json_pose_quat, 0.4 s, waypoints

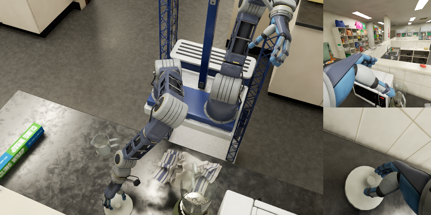R 747 -153 943, 15 25 -96, 85 -53 0, 53, tips 13 7 105, 17 72 106, 3 76 105, -11 75 102. L 395 229 1638, 67 -41 -62, -67 -70 -25, 81, tips 13 10 103, 18 -89 104, 3 -89 105, -11 -90 102. Camera 1108 218 2234, -56 -24 -79, -38 92 -1
{"right": {"position": [0.747, -0.153, 0.943], "rotation": [0.074, -0.864, -0.482, -0.128], "gripper": 0.053, "thumb": [0.013, 0.007, 0.105], "index": [0.017, 0.072, 0.106], "middle": [0.003, 0.076, 0.105], "ring": [-0.011, 0.075, 0.102]}, "left": {"position": [0.395, 0.229, 1.638], "rotation": [0.050, 0.815, -0.382, 0.434], "gripper": 0.081, "thumb": [0.013, 0.010, 0.103], "index": [0.018, -0.089, 0.104], "middle": [0.003, -0.089, 0.105], "ring": [-0.011, -0.090, 0.102]}}

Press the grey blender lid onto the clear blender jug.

{"right": {"position": [0.750, -0.149, 0.925], "rotation": [0.073, -0.864, -0.481, -0.129], "gripper": 0.038, "thumb": [0.014, 0.021, 0.103], "index": [0.017, 0.063, 0.105], "middle": [0.003, 0.068, 0.104], "ring": [-0.011, 0.068, 0.102]}, "left": {"rotation": [0.050, 0.814, -0.382, 0.434]}}
